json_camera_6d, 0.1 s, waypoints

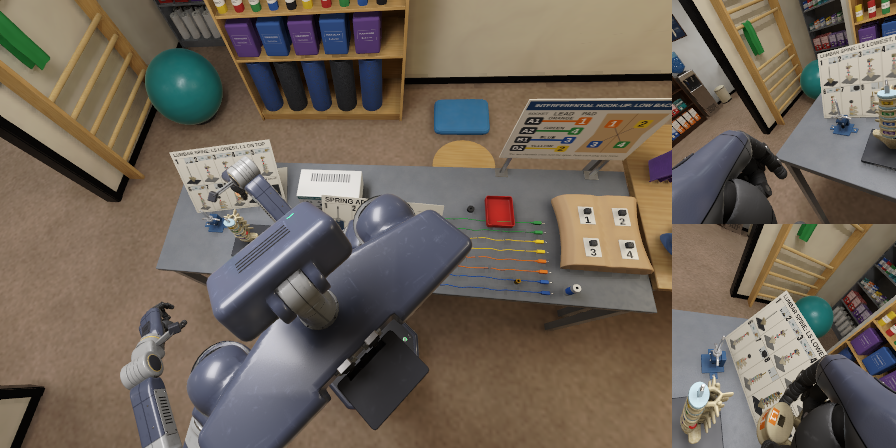R -320 -106 1124, 7 45 89, -68 -63 37, 22, tips 16 20 124, 15 70 125, 6 45 63, -10 43 56, -22 42 51. L -478 273 1010, 20 9 97, 69 69 -21, 30, tips 15 -16 124, 15 -78 125, 7 -43 74, -10 -40 66, -21 -39 59. Base. Camera 1305, -14 -39 -91
{"right": {"position": [-0.320, -0.106, 1.124], "rotation": [-0.726, 0.635, -0.264, -0.684, -0.627, 0.372], "gripper": 0.022, "thumb": [0.016, 0.020, 0.124], "index": [0.015, 0.070, 0.125], "middle": [0.006, 0.045, 0.063], "ring": [-0.010, 0.043, 0.056], "little": [-0.022, 0.042, 0.051]}, "left": {"position": [-0.478, 0.273, 1.010], "rotation": [0.692, -0.719, -0.074, 0.694, 0.689, -0.210], "gripper": 0.030, "thumb": [0.015, -0.016, 0.124], "index": [0.015, -0.078, 0.125], "middle": [0.007, -0.043, 0.074], "ring": [-0.010, -0.040, 0.066], "little": [-0.021, -0.039, 0.059]}, "base": [0.000, 0.000, 0.000]}

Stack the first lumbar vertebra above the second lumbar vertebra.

{"right": {"position": [-0.378, -0.090, 1.137], "rotation": [-0.523, 0.775, -0.354, -0.847, -0.429, 0.313], "gripper": 0.007, "thumb": [0.016, 0.038, 0.120], "index": [0.017, 0.054, 0.120], "middle": [0.006, 0.045, 0.063], "ring": [-0.010, 0.044, 0.056], "little": [-0.022, 0.042, 0.051]}, "left": {"position": [-0.478, 0.272, 1.011], "rotation": [0.691, -0.719, -0.075, 0.694, 0.689, -0.210], "gripper": 0.030, "thumb": [0.016, -0.015, 0.124], "index": [0.015, -0.078, 0.125], "middle": [0.007, -0.043, 0.074], "ring": [-0.010, -0.040, 0.066], "little": [-0.021, -0.039, 0.058]}, "base": [0.000, 0.001, 0.001]}
